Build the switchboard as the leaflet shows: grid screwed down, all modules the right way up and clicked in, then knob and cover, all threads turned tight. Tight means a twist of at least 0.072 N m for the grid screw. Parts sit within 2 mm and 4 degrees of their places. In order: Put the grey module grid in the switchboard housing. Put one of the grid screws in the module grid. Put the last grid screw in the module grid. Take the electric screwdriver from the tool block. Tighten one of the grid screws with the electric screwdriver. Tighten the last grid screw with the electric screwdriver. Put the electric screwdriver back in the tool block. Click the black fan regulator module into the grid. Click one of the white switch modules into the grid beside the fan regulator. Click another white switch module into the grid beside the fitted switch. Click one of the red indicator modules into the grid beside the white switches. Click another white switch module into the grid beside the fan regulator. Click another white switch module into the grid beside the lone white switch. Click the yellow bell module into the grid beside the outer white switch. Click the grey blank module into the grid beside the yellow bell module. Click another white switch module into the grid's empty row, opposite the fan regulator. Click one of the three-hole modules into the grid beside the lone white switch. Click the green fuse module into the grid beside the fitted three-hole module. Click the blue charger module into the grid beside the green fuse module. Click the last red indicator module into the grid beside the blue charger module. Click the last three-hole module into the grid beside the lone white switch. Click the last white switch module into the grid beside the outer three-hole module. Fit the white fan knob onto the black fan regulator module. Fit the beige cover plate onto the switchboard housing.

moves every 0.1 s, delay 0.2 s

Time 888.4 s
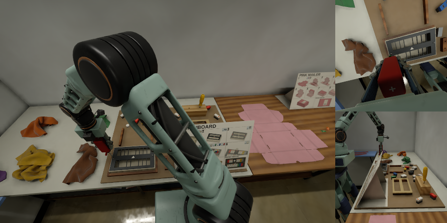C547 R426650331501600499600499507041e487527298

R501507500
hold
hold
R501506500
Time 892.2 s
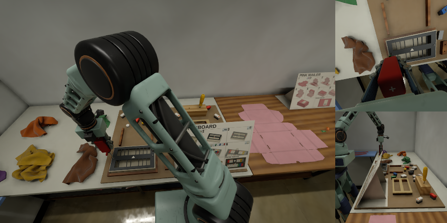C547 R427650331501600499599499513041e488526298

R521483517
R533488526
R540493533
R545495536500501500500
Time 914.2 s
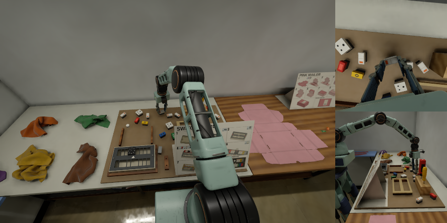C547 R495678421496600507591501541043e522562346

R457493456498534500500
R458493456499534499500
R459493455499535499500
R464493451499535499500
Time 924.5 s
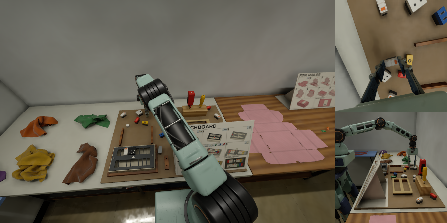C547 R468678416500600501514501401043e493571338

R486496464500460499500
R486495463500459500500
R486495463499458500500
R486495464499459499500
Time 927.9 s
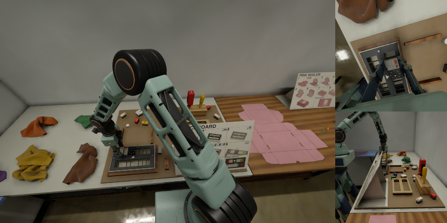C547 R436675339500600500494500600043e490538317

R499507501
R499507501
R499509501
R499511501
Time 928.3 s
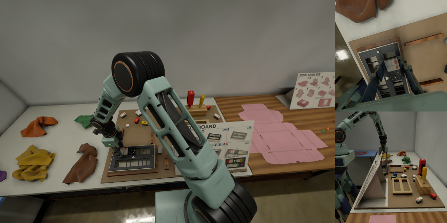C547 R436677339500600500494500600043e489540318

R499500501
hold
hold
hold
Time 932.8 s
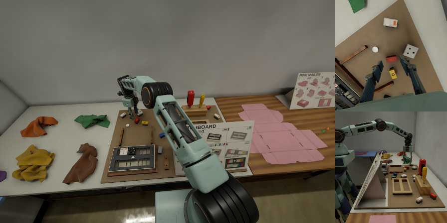C547 R446676407499600500524500597058e496575341

R500513501
R500507501
hold
hold
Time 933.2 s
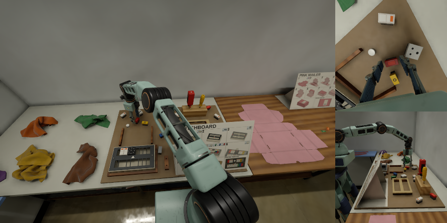C547 R446684407499600500530500595058e495581341

hold
R500500500500501500476
hold
hold
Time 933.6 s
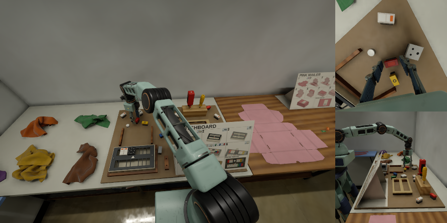C547 R446685407499600500530500595058e495581341

hold
hold
hold
hold
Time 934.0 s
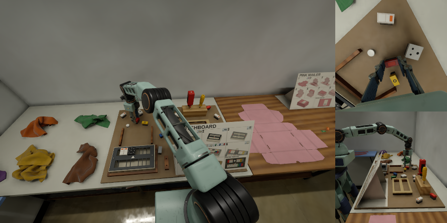C547 R446685407499600500531500595043e495581341

hold
hold
hold
R500499500
R500496498500499500500
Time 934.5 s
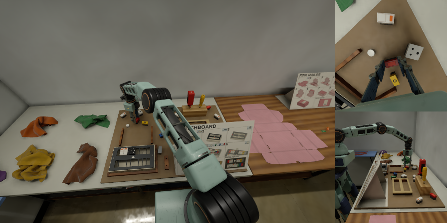C547 R446685407499600500531500595043e495581341

R498491489500498500500
R495486477500497500500
R490484462501494500500
R488484450500492500500
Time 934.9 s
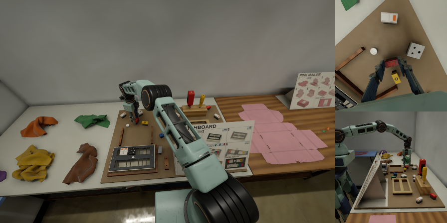C547 R446682403499600500529500596043e495577341

R487485444499492499500
R486486442499492499500
R486487443499491499500
R486486443499491500500
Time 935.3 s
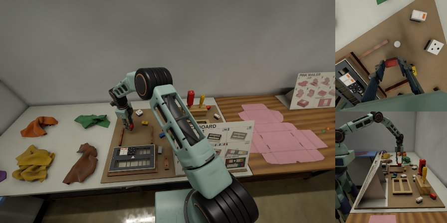C547 R441676385499600501519499598043e495557334

R486486443499491500500
R487487444499491499500
R487490446499492499500
R488495453499493500500
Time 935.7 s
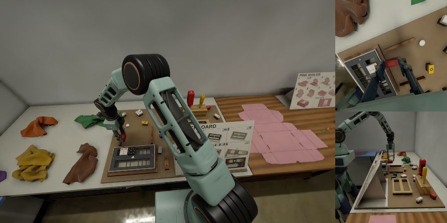C547 R434670359499600501505499600043e492543323

R492505469499495500500
R496514485
R498513495499499500500
R500507499
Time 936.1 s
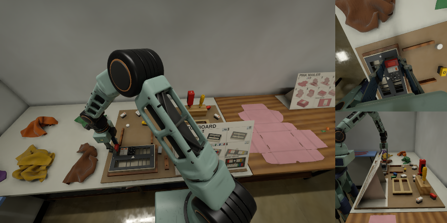C547 R429669339500600501494499600043e489537315

hold
hold
hold
hold
hold
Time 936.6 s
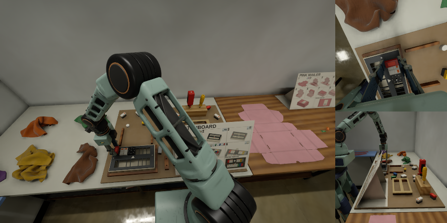C547 R429672338499600500494500600043e488539315

R501501500
R502503500
R503504500
R502505500
R501505500
R500506500
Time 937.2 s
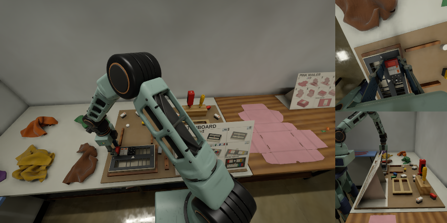C547 R430673338499600500494500600043e488539315

R500506500
R500506500
R500506500
R500508500
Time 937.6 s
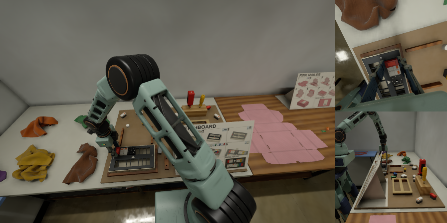C547 R430675338499600500494500600043e486541316

R500508500
R500507500
R500509500
R500511500
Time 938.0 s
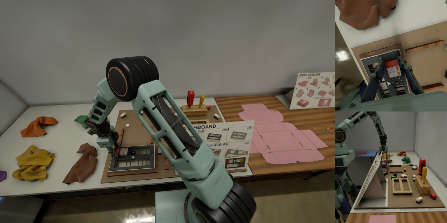C547 R430677338499600500494500600043e486542317

R500512501
R500501500
hold
hold
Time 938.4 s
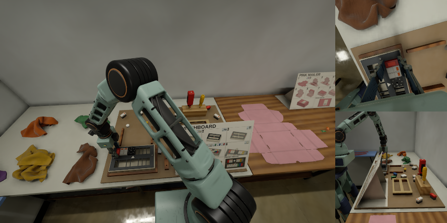C547 R429678338500600500494500600043e485543317

hold
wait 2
R500501500500500500510
hold
hold
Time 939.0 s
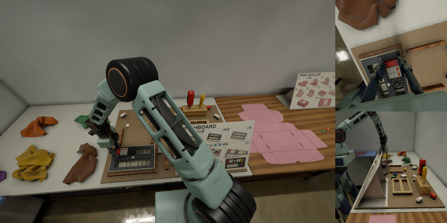C547 R430678338499600500494500600043e485543317

hold
hold
R500498500
R500496500
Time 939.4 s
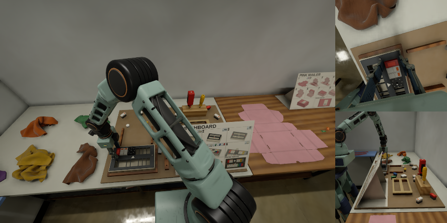C547 R430678338499600500494500600053e485543317

R503490503500502500500
R508483508500504500500
R519483519500509500500
R530489531500516500500
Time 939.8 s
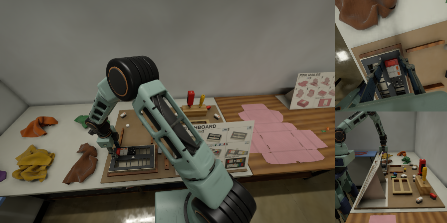C547 R430677338499600500494500600053e487541316

R538495540500521500500
R542497543500522500500
R543498544500523500500
R543498544500523500500
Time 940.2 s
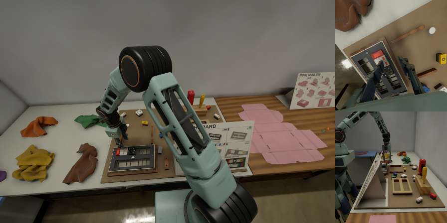C547 R442671351499600500517500599053e495537319

R544498545500523500500
R544498544500523500500
R543498543500522500500
R543498545500523499500
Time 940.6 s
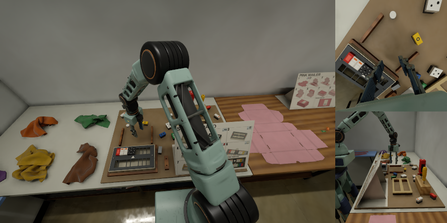C547 R462670370499600500550500587053e505537325

R542498544500523499500
R542498544500522500500
R542498543501522500500
R543498544501522500500
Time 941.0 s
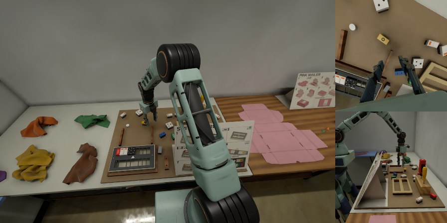C547 R478669387500600500574500567053e513541332

R541499542501522500500
R540500541501521500500
R531506532500516500500
R518513520500510500500
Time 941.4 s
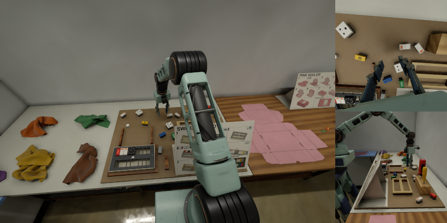C547 R500668409500600500594501535053e520548339

R509513510501505499500
R502507503
R500503500
hold
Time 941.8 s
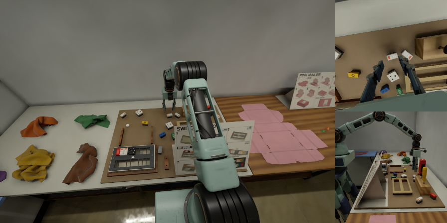C547 R509672418499600499598501518053e524558344

hold
hold
hold
R500502501
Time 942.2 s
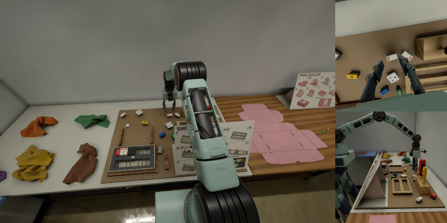C547 R510673419500600500598500517053e523558344

R500505501500499500500
R501513502500498500500
R502520504500497500500
R502522503
R501520501
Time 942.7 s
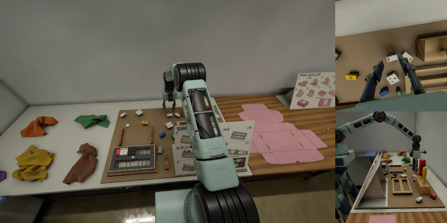C547 R510676419500600500598500519053e523560345

R500513500
R500507500
hold
hold
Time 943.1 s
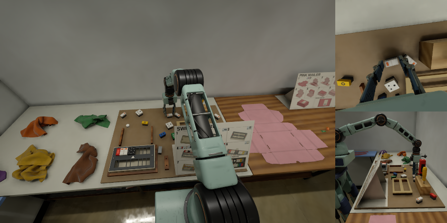C547 R510684420500600500598500521053e523566347

R500502500500500500481
hold
hold
hold
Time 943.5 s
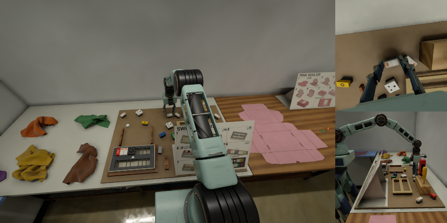C547 R510685420500600500598500521051e523566347

hold
hold
hold
hold
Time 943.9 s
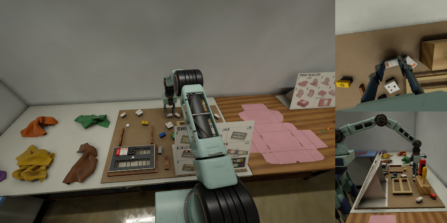C547 R510685420500600500598500521043e523566347

R500499500
R499497499
R494493492500505500500
R487489484500510500500
R477488473500518500500
R470490464499525500500
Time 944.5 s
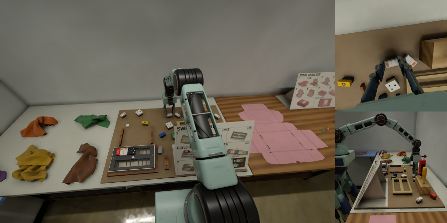C547 R510684419500600500598500520043e523564346

R465491459499527500500
R464492456500529500500
R464492456500529500500
R464492457499529500500
